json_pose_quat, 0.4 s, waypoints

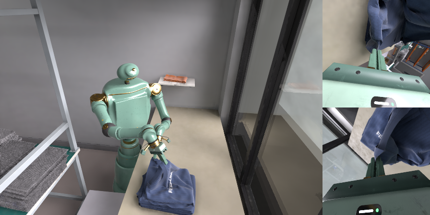R 690 -49 1064, 44 27 -85, -84 -22 -50, 3. L 478 3 912, 54 -50 -67, 50 -45 74, 2. Base. Camera 1395 -517 1877, -75 47 -47, 53 85 1
{"right": {"position": [0.690, -0.049, 1.064], "rotation": [0.250, -0.775, 0.572, -0.101], "gripper": 0.003}, "left": {"position": [0.478, 0.003, 0.912], "rotation": [0.372, 0.836, 0.369, 0.162], "gripper": 0.002}, "base": [0.000, 0.000, 0.000]}

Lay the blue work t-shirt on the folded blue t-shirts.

{"right": {"rotation": [0.251, -0.774, 0.572, -0.101], "gripper": 0.000}, "left": {"position": [0.487, -0.028, 0.948], "rotation": [0.353, 0.845, 0.373, 0.153], "gripper": 0.000}}
